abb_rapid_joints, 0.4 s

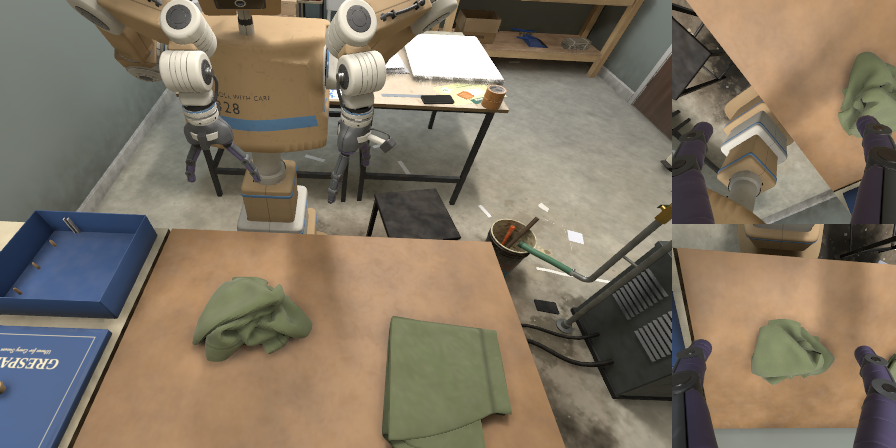R joints 138 -10 -114 75 -65 53 87, 373 -10 1128, -1 5 -100, -2 100 5, 126, tips 0 -74 146, 0 74 147. L joints 147 28 -127 102 -75 45 -58, 370 273 1137, -1 -1 -100, 85 -53 0, 126, tips 0 75 146, 0 -74 147. Torso joints 514. Base. Camera 936 232 1630, -66 2 -75, -2 100 4
T_ROB_R: MoveAbsJ [137.8,-10.2,-114.5,75.2,-65.4,53.2,87.2], vmax, fine, tool0;
T_ROB_R: g_MoveTo 126.1;
T_ROB_R: Set_thumb [0.0,-74.4,146.1];
T_ROB_R: Set_index [0.0,73.6,146.7];
T_ROB_L: MoveAbsJ [147.1,28.2,-127.0,102.3,-75.0,45.4,-57.7], vmax, fine, tool0;
T_ROB_L: g_MoveTo 126.1;
T_ROB_L: Set_thumb [0.0,74.6,146.0];
T_ROB_L: Set_index [0.0,-74.0,146.6];
Set_torso [513.7];
Set_base [0.0,0.0,0.0];

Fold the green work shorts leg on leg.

T_ROB_R: MoveAbsJ [135.2,-9.5,-115.1,74.8,-64.1,50.8,87.0], vmax, fine, tool0;
T_ROB_L: MoveAbsJ [146.7,27.9,-131.4,99.1,-73.6,45.1,-44.8], vmax, fine, tool0;
Set_base [0.2,0.2,0.0];
